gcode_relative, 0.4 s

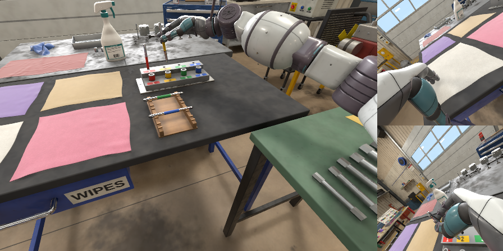R 983 -150 1045, -5 94 -34, 100 6 0, 4, tips 22 44 153, 31 68 154, 5 70 154. L 598 579 891, 0 0 -100, -100 0 0, 119, tips 21 13 152, 30 -130 154, 6 -130 154. Base. Head -17 41. Camera 260 -25 1233, 72 -22 -66, -30 -96 0

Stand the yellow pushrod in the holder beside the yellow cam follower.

T1 G91 G1 X28.4 Y-1.7 Z-15.2 A4.8 B0.3 C-0.2 S0.0
